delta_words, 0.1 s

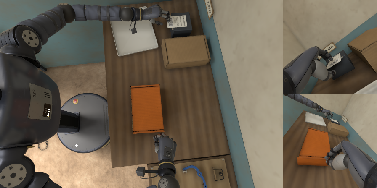R 72 763 -30, -20 95 24, 31 -17 94, 0, tips 15 42 124, 24 50 125, 6 50 125, -10 42 60, -21 40 55. L 135 816 621, 70 71 7, -71 71 -6, 31, tips 15 -24 124, 24 -70 125, 6 -70 125, -10 -40 66, -21 -39 60. Base. Camera 902, 0 97 23, 100 0 0

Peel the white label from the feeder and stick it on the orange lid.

R right 0 open 1t500503499i499499500m500498499r500500500l500500500 L right 14 down 4 away 1 tipaway 0 open 1t500500500i500500500m500500500r500500500l500500500 B500500500
